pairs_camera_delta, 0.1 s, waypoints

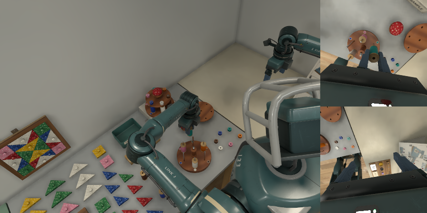R 501 -130 1054, 12 63 77, 77 -55 33, 110. L 137 107 1107, 11 63 77, 58 -67 47, 25. Base. Camera 1089, -12 -63 -77

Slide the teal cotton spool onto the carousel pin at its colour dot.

R: position x=+0 y=+0 z=+0 | L: position x=+11 y=+5 z=+1 rotation rx=+0.0 ry=+0.7 rz=+0.1 grip=-5 | base forward=+0 left=+0 turn_left=+0.0
